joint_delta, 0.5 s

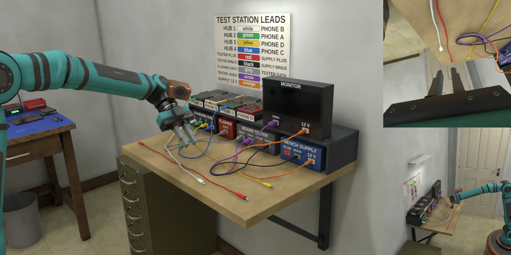R joints -12 11 100 -48 88 116, 725 -29 116, -5 -76 -64, 100 -7 1, 20. Camera 67 -878 535, 59 74 -33, 77 -64 -7

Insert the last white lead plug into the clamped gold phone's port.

R533517533512490553500
